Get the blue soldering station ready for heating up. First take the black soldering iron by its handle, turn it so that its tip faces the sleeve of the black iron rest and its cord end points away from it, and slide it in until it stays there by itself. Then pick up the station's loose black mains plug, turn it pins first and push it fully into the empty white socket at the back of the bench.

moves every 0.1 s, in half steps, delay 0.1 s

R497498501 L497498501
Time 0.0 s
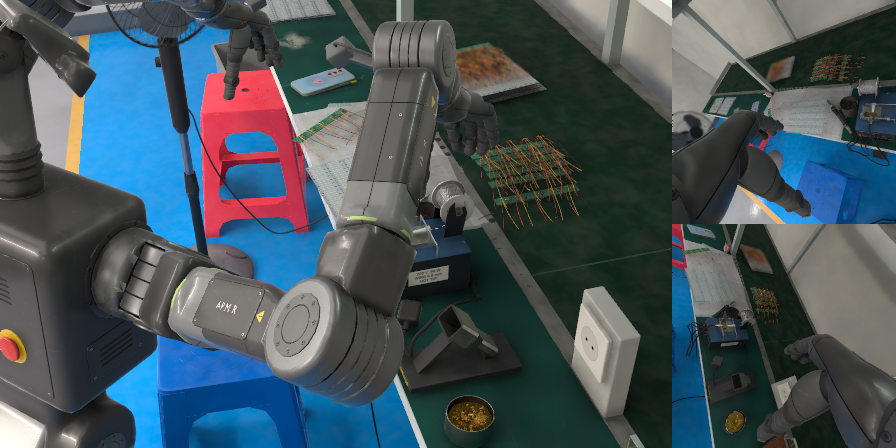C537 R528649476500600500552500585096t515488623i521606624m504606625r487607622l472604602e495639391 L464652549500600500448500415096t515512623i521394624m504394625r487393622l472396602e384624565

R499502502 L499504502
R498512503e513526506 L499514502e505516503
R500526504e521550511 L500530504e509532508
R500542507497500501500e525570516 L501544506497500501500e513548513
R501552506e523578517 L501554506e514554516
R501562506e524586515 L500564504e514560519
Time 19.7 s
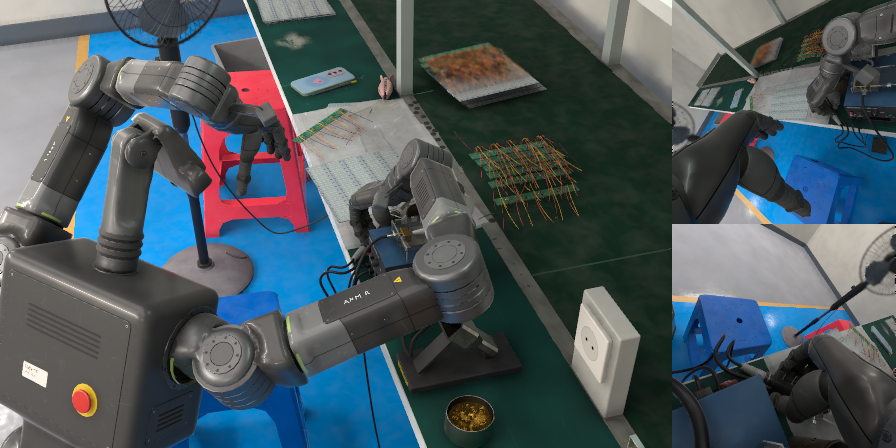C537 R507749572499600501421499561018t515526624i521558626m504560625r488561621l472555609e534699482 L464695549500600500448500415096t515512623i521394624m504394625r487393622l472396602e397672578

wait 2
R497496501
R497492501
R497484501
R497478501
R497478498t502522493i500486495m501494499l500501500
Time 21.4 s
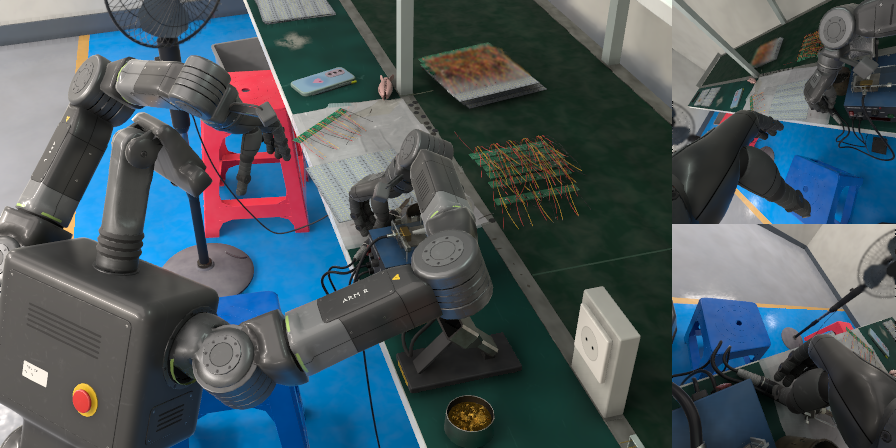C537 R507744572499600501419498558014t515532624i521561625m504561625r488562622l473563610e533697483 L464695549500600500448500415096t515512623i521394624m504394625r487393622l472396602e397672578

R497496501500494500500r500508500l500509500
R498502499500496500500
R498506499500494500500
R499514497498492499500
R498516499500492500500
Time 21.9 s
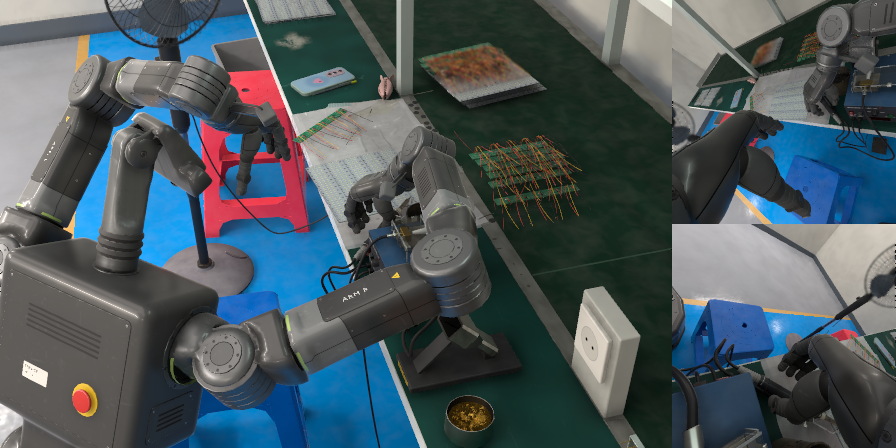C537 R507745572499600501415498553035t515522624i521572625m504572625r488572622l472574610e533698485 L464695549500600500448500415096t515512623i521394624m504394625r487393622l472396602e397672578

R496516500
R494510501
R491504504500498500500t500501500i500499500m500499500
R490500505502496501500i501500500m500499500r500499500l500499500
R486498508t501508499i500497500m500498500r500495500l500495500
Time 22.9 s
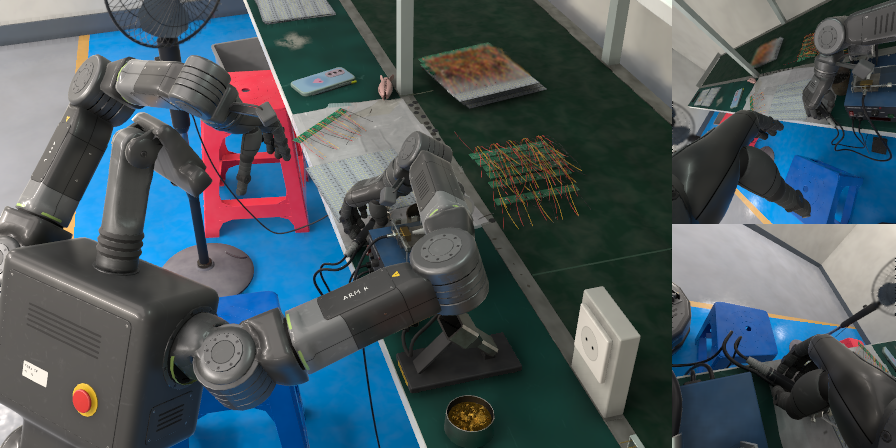C537 R504748574497600502412496548023t515530623i521568625m504569625r488569622l472571610e533700487 L464695549500600500448500415096t515512623i521394624m504394625r487393622l472396602e397672578

Rt500495501i500502501
R498498499t501500500
Ri500499500
R498500499
R498502499t500501500
R498504499
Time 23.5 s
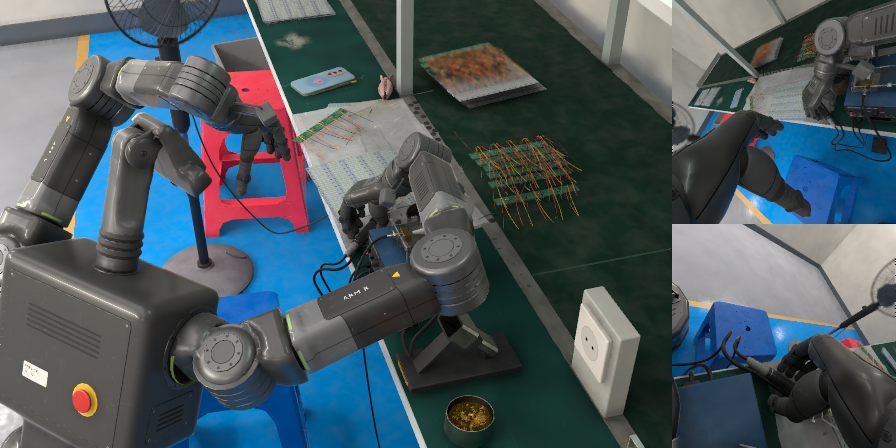C537 R504749574497600502412496548032t515523625i521570626m504570626r488570622l472573610e533700487 L464695549500600500448500415096t515512623i521394624m504394625r487393622l472396602e397672578

R497504501
R497506501
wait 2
Rt500505500i500495500m500496500r500496500l500497500
Rt500506500i500494500m500494500r500495500l500496500
R497504498i500494500r500495500l500496500
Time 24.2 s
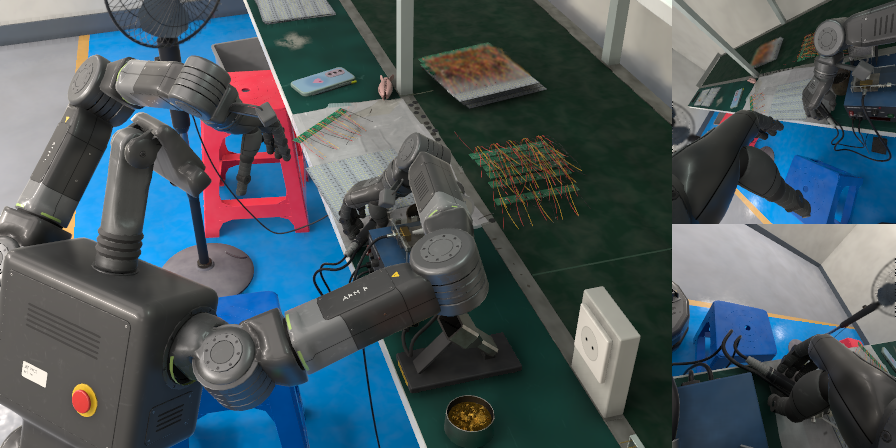C537 R504749574497600502412497548028t516524625i521566626m504567626r488567622l472571610e533700487 L464695549500600500448500415096t515512623i521394624m504394625r487393622l472396602e397672579

R496504500t499507500i500494500m500494500r500495500l500495500
R496502500t499508500i500494500m500494500r500495500l500495500
Rt500509499i500493500m500494500r500495500l500494500
Rt500506498i500493499m500499499r500495500l500494500
Rt500513497i500496499m500498499r500495500l500492500
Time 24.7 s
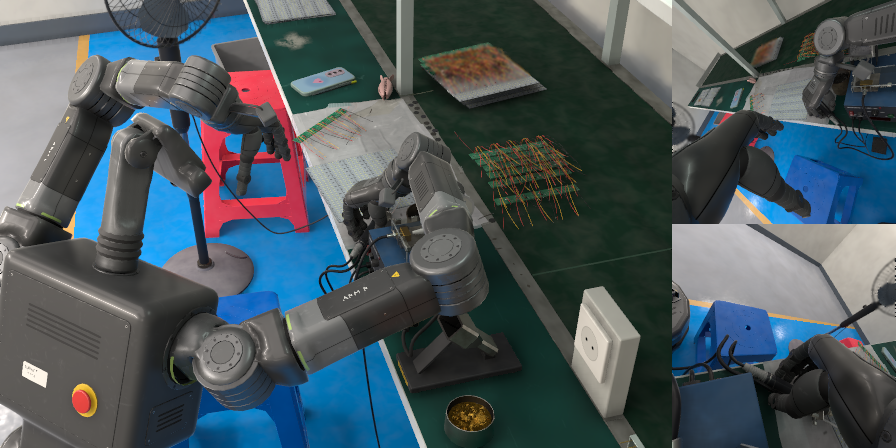C537 R504749574497600502412497548021t515524626i521559626m504561626r488561622l472562610e533700487 L464695549500600500448500415096t515512623i521394624m504394625r487393622l472396602e397672579

Rt501520495i500494497m500497498r500498499
Rt502527492i499491496m500495498r500497499
Ri499490496
Rt501524493i499489496
hold
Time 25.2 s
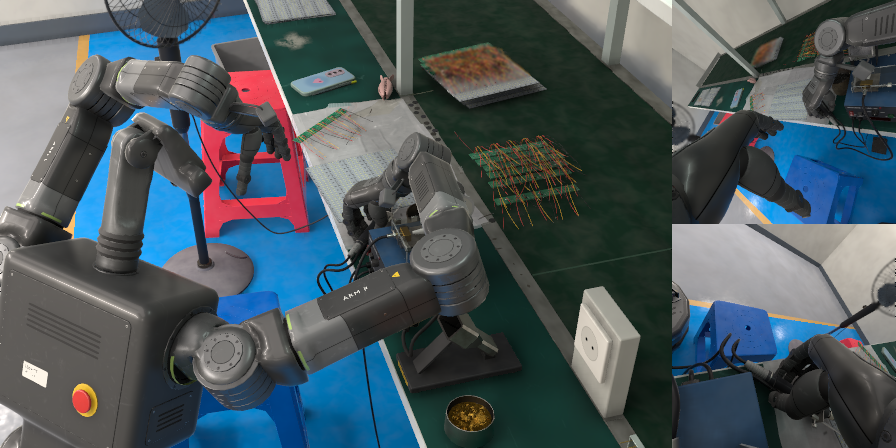C537 R504749574497600502412497548018t516527625i521560626m504561625r487560622l472557610e533700487 L464695549500600500448500415096t515512623i521394624m504394625r487393622l472396602e397672579

hold
R498498499500500500500t500515496i500492497m500496498r500498499
Rt500504500i500498500m500499500r500499500
R497500501499500502500t500499500i500501500m500501500r500501500l500501500
Rt500499500i500501500m500502500r500502500l500502500
Rt500498500i500502500m500502500r500503500l500503500
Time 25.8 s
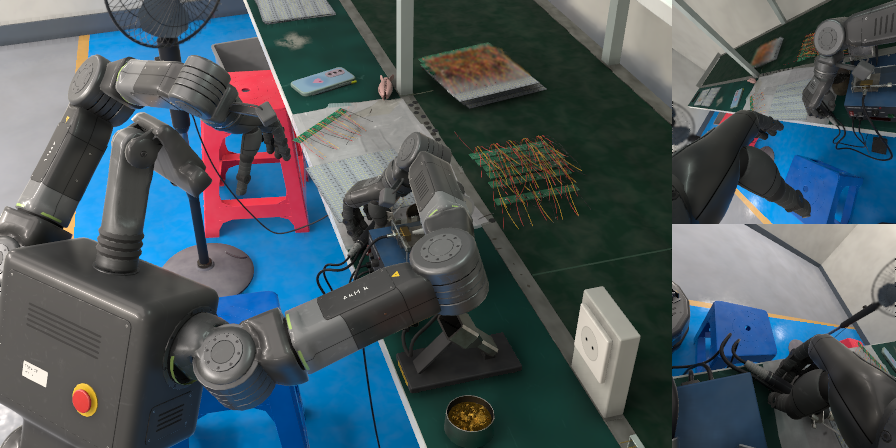C537 R504749574497600502412496548022t516525625i521562626m503562625r487561622l472557610e533700488 L464695549500600500448500415096t515512623i521394624m504394625r487393622l472396602e397672578

Rt500498500i500502500m500503500r500503500l500503500
Rt500496500i500503500m500503500r500503500l500504500
hold
Rt500495500
hold
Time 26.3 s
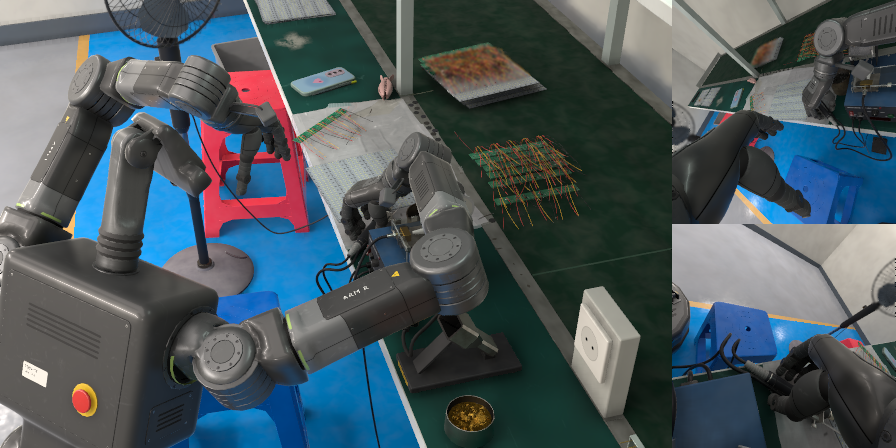C537 R504749574497600502412496548028t516522625i521565626m503566625r487565622l472562610e533700488 L464695549500600500448500415096t515512623i521394624m504394625r487393622l472396602e397672578

Rt500496500
R498500499498500496500
R497502498497500493500
R496502500495500492500t500497500
R496502500497500493500t500498500
Rt500503500i500501500
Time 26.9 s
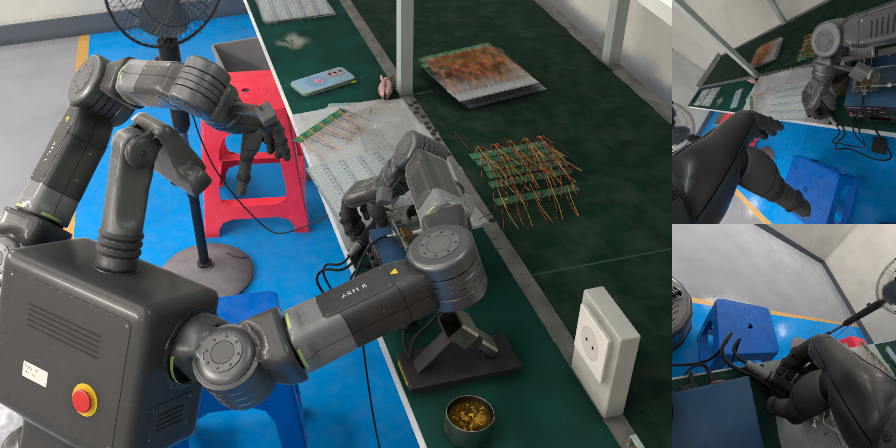C537 R504749574500600500412501548031t516519625i521565626m503566625r487565622l472562610e532699489 L464695549500600500448500415096t515512623i521394624m504394625r487393622l472396602e397672578

hold
hold
Rt500502500
hold
hold
hold
Ri500502500
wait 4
R498502499502500501500t499504499i500501500m501499500r501497499l501497500
R498502499501500503500t499508499i500496500m501495500r501493499l501493500
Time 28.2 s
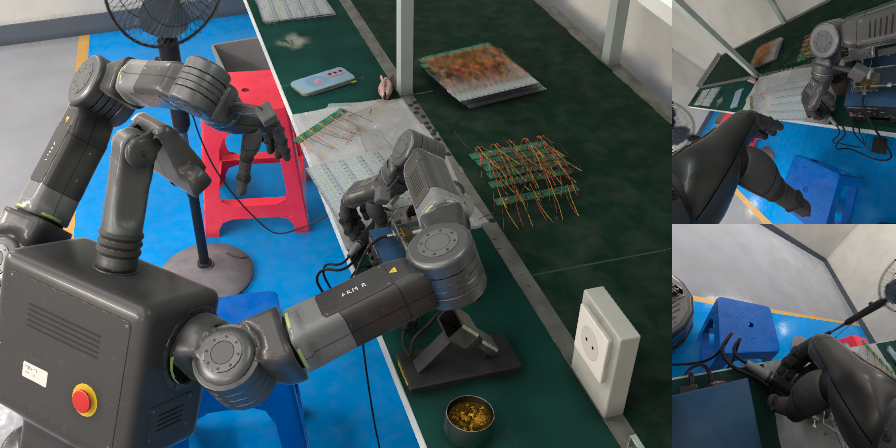C537 R504749574501600500412501548027t516523625i521565625m503566625r487565622l472562610e532699488 L464695549500600500448500415096t515512623i521394624m504394625r487393622l472396602e397672578

hold
Rt500501500i500495500m500495500r500498500l500494499
Ri500494500m500499500r500501500
Rt500509498i500497499m500498499r500499500l500503500
Rt501520495i500493497m500496498r500498499
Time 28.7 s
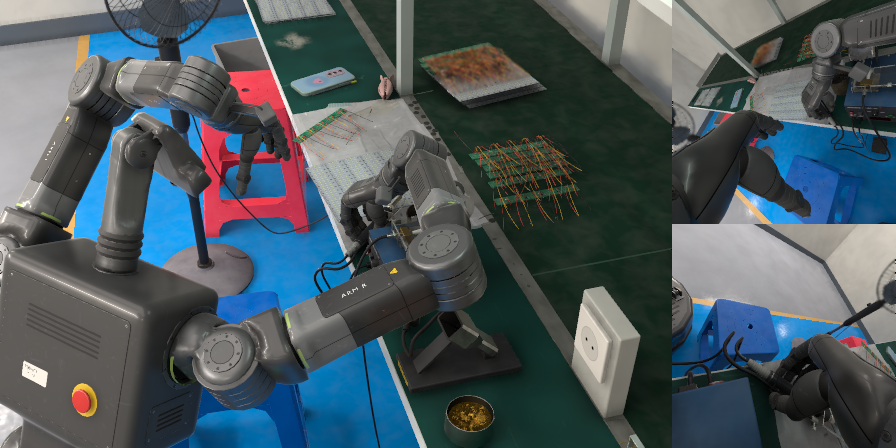C537 R504749574500600500412500548021t515525625i521562626m504561626r488561622l472554609e532699488 L464695549500600500448500415096t515512623i521394624m504394625r487393622l472396602e397672578

Rt502528491i500489495m500494497r500497499l500504500
Ri500487495m500493497r500496499
Rt502526491i499486496m500492497
hold
Rl500499500
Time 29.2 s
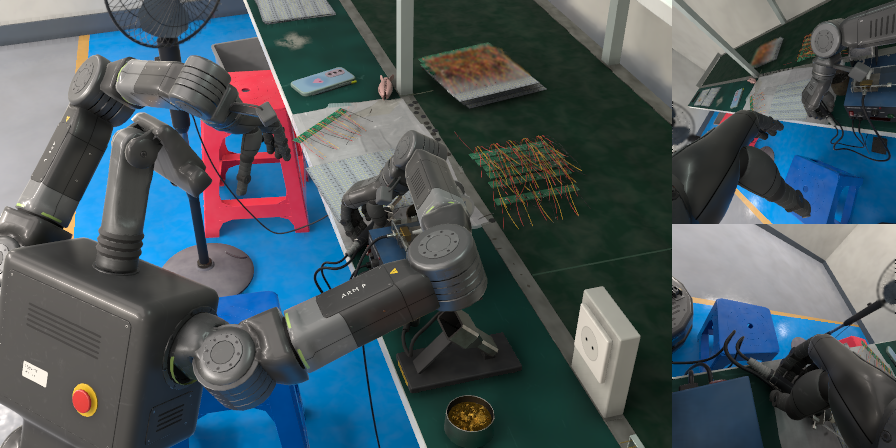C537 R504749574500600500412500548018t516529624i521562625m504561625r487560622l472558609e532699488 L464695549500600500448500415096t515512623i521394624m504394625r487393622l472396602e397672578

Ri500487495r501496499
hold
hold
R498494499
R498490499
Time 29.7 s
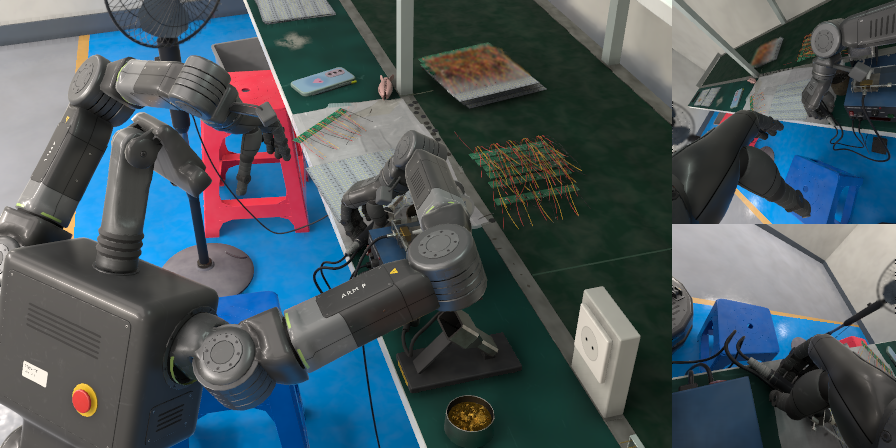C537 R504749574500600500412500548018t516528624i521562625m504561625r488560622l472557609e532699488 L464695549500600500448500415096t515512623i521394624m504394625r487393622l472396602e397672578

R498482499
R497476501
R497474501
R497478501
hold
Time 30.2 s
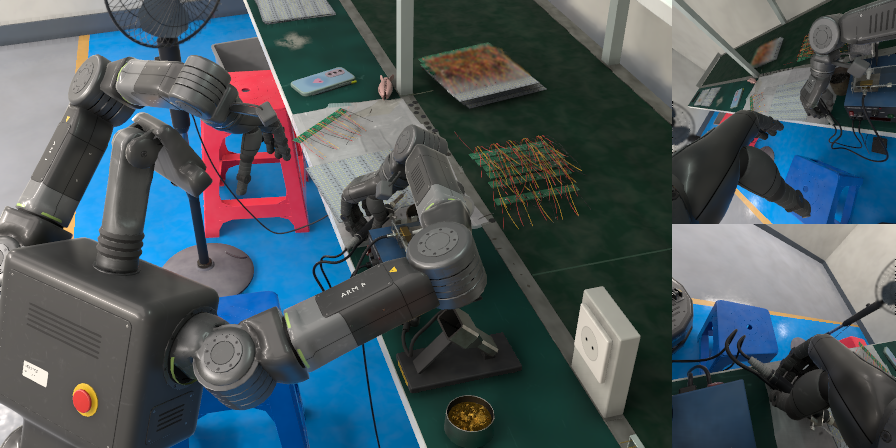C537 R504745574500600500412500548018t516529624i521562625m504561625r488560622l472557609e532698488 L464695549500600500448500415096t515512623i521394624m504394625r487393622l472396602e397672578

hold
Rt500526491r500496498
hold
hold
R497492498
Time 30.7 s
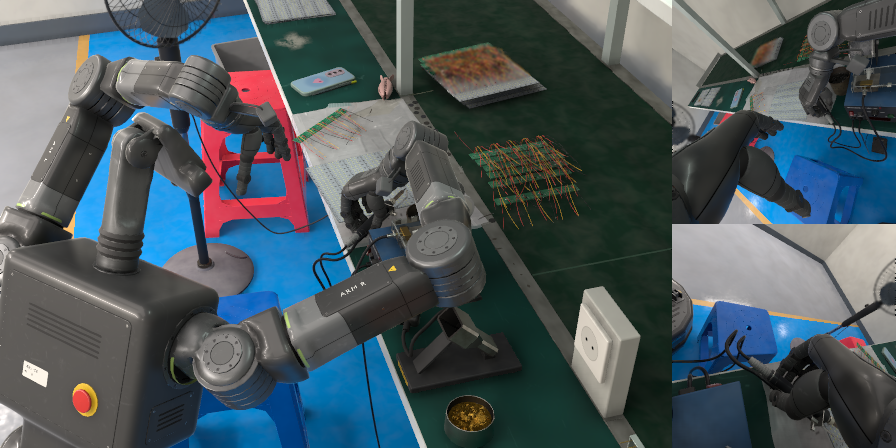C537 R504745574500600500412500548018t516528624i521562625m504561625r488559621l472557609e531697488 L464695549500600500448500415096t515512623i521394624m504394625r487393622l472396602e397672578

R497488498
R497478498
R497470498
R493456496
R492446490
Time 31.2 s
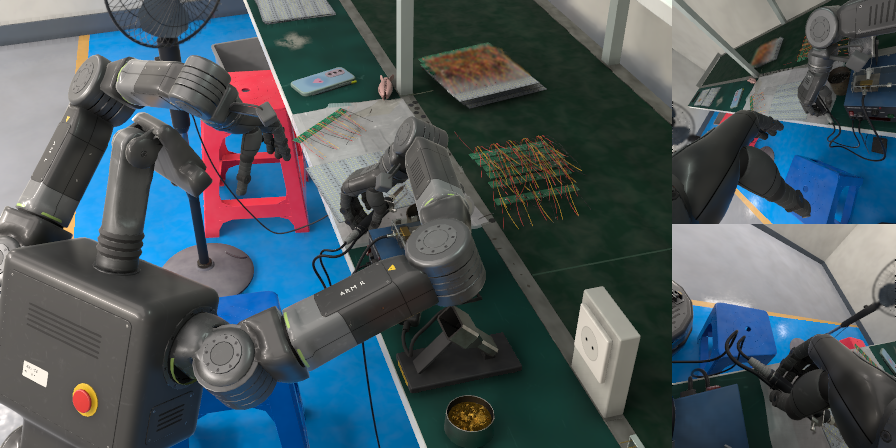C537 R504741574500600500412500548018t516528624i521562625m504561625r487559621l472557609e531695488 L464695549500600500448500415096t515512623i521394624m504394625r487393622l472396602e397672578

R488438485
R486438481
R484442480
R487450480
R491464485
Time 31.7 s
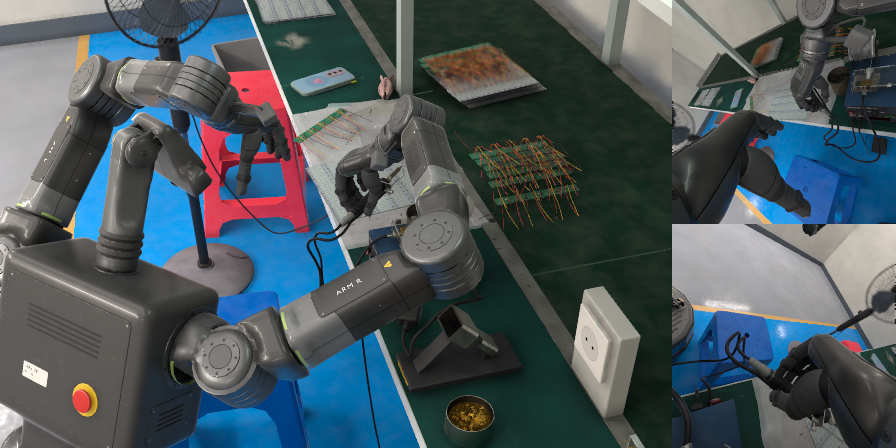C537 R502728570500600500412500548018t516528624i521562625m504561625r487559621l472557609e530690485 L464695549500600500448500415096t515512623i521394624m504394625r487393622l472396602e397672578

R492476490
R494488494t499526490r500497499
hold
hold
R497496501
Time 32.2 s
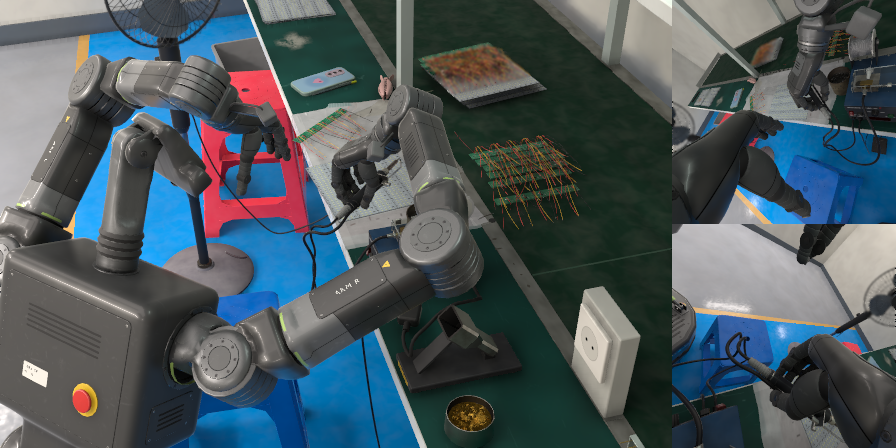C537 R501724568500600500412500548018t515529624i521562625m504561625r487560621l472557609e529689484 L464695549500600500448500415096t515512623i521394624m504394625r487393622l472396602e397672578

hold
R497488498501500498500 L495490497
R494468494e490470496 L493472493501500498500e493476493
R494446494504500498500e483442494 L492450490e485452486
R492430495e475424494 L492434490504500498500e478434482
R495436497e477432502 L495438497e482440484
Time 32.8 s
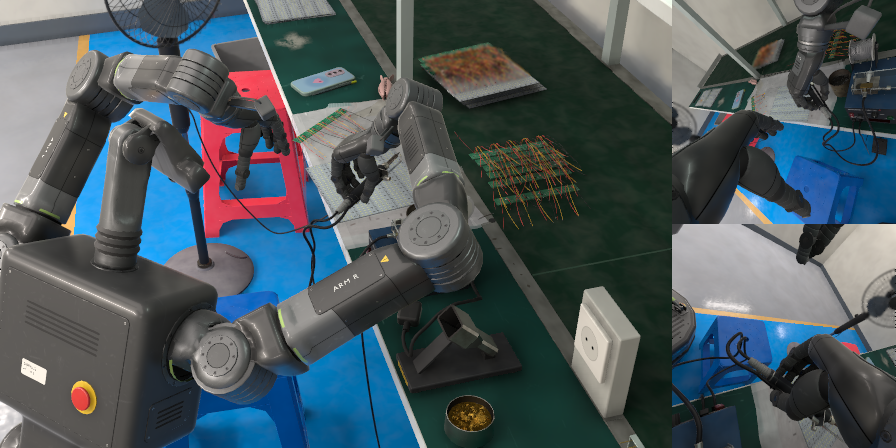C537 R501717568501600502412500548018t515529624i521562625m504561625r487560621l472557609e527680482 L464689548500600501448501415096t515512623i521394624m504394625r487393622l472396602e394664575

R499450502e480444509 L500450504500500500500e485450490
R504466505497500501500e484452511 L502464511497500501500e486458496
R503484507e488464511 L504480509497500501500e488468500
R500498504499500502500 L500496507
L501502503
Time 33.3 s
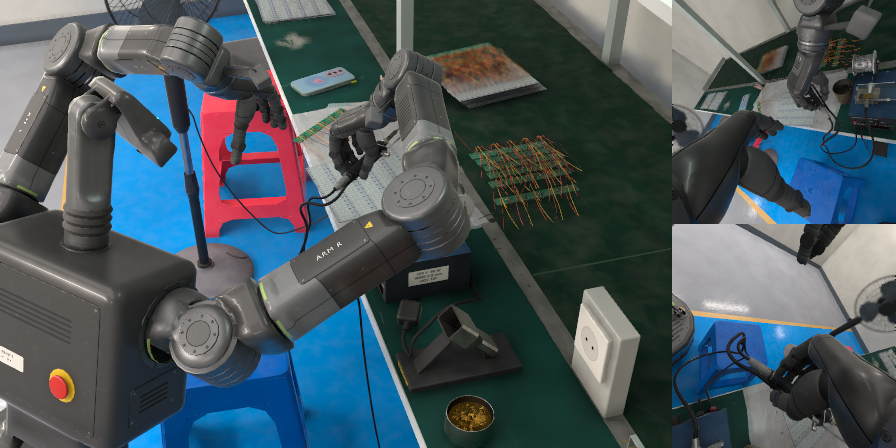C537 R501708568500600501412500548018t515529624i521562625m504561625r487560621l472557609e523669483 L464679548500600500448500415096t515512623i521394624m504394625r487393622l472396602e391654574

hold
R498492499 L498494499500500500500
R497490498
Rt498526491m501492497r501496499
hold
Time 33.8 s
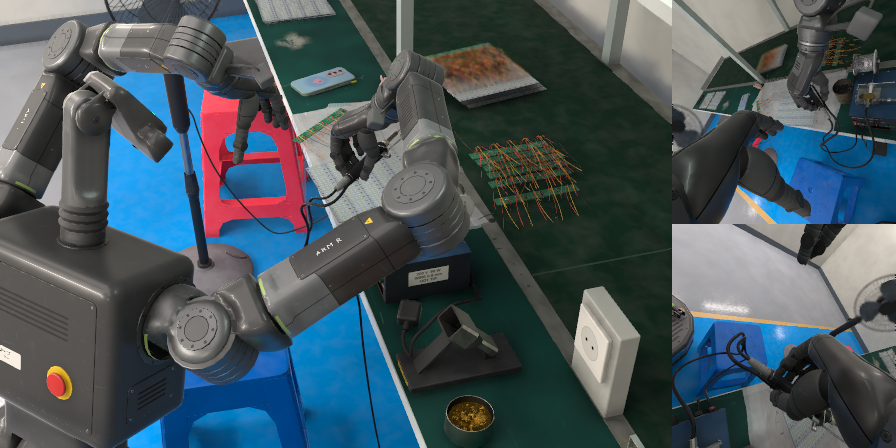C537 R501709568500600501412499548018t515529624i521562625m504561625r487560621l472557609e523670483 L464680549500600500448500415096t515512623i521394624m504394625r487393622l472396602e391655574

L497498501
hold
hold
R495494492497502501500
R495492485496504502500e506508494
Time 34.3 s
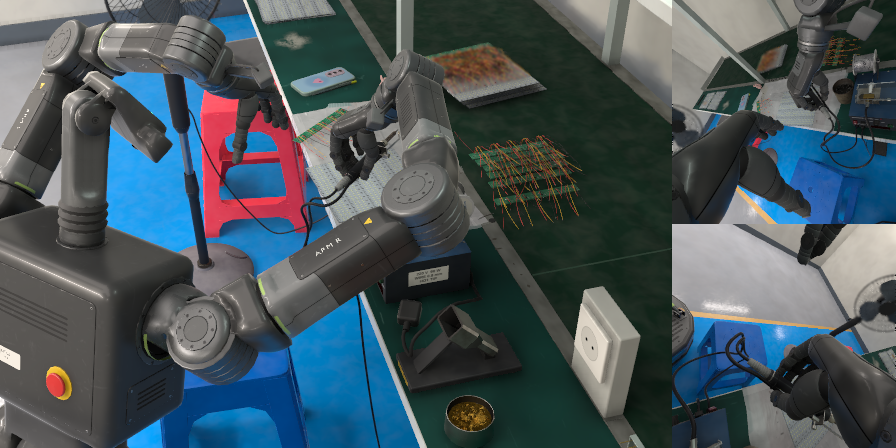C537 R501709568500600500412500548018t515529624i521562625m504561626r488560622l472557609e523670483 L464680549500600500448500415096t515512623i521394624m504394625r487393622l472396602e391655574

R495488471497508505500e515518476
R493484458496514510500
R491480440494520513500
R488474426491524514500
R486470410489528517500
